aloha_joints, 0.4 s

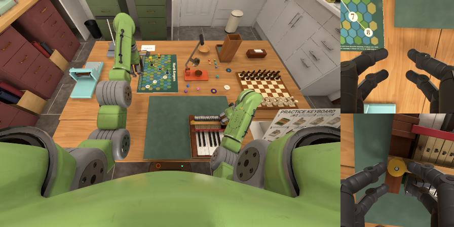R joints 29 -28 66 69 131 135 -1, 401 -368 884, 3 0 -100, -21 98 0, 28, tips 19 -22 146, 18 22 146, -18 21 147, -18 -22 147. L joints 0 34 60 16 55 -142 56, 641 196 1064, 0 1 -100, -100 0 0, 27, tips 18 22 147, 18 -21 147, -18 -21 147, -18 22 147. Torso joints 751. Base. Head 0 63. Camera 97 -1 1577, 45 0 -89, 0 -100 0
[-0.005, 0.592, 1.046, 0.286, 0.966, -2.485, 0.980, 0.21, 0.018, 0.022, 0.147, 0.018, -0.021, 0.147, -0.018, -0.021, 0.147, -0.018, 0.022, 0.147, 0.502, -0.486, 1.154, 1.208, 2.283, 2.352, -0.017, 0.22, 0.019, -0.022, 0.146, 0.018, 0.022, 0.146, -0.018, 0.021, 0.147, -0.018, -0.022, 0.147, 0.751, 0.000, 0.000, 0.000, 0.000, 1.101]

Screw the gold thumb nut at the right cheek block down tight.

[-0.005, 0.592, 1.046, 0.286, 0.966, -2.485, 0.980, 0.22, 0.018, 0.022, 0.147, 0.018, -0.021, 0.147, -0.018, -0.021, 0.147, -0.018, 0.023, 0.146, 0.501, -0.487, 1.155, 1.208, 2.283, 2.353, -0.017, 0.14, 0.019, -0.017, 0.146, 0.018, 0.017, 0.147, -0.018, 0.016, 0.147, -0.018, -0.017, 0.147, 0.751, 0.000, 0.000, 0.000, 0.000, 1.098]
